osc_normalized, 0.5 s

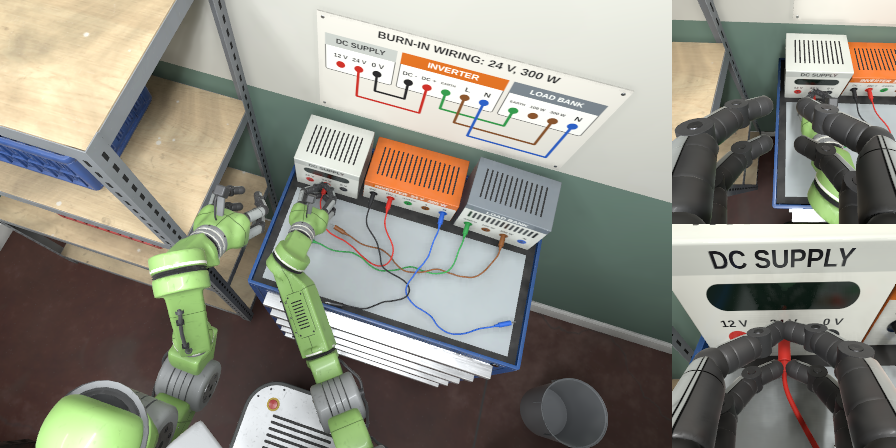R 684 101 57, 91 0 -42, 0 -100 1, 0, tips 18 -4 146, 18 5 145, -18 8 145, -18 -8 145. L 506 189 314, 77 0 -64, 0 -100 0, 18, tips 18 17 146, 18 -17 146, -18 -17 146, -18 17 146. Base. Camera 210 -77 1141, 35 10 -93, 30 -95 1

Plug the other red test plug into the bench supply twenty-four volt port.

[-0.020, 0.003, 0.041, 0.000, 0.000, 0.000, 0.76, 0.000, -0.216, 0.101, 0.000, 0.272, 0.156, 0.000, 0.259, 0.146, 0.000, -0.261, 0.146, 0.000, 0.000, 0.000, 0.000, 0.000, 0.000, 0.72, 0.000, 0.000, 0.000, 0.000, 0.000, 0.000, 0.000, 0.000, 0.000, 0.000, 0.000, 0.000, 0.000, 0.000, 0.000]
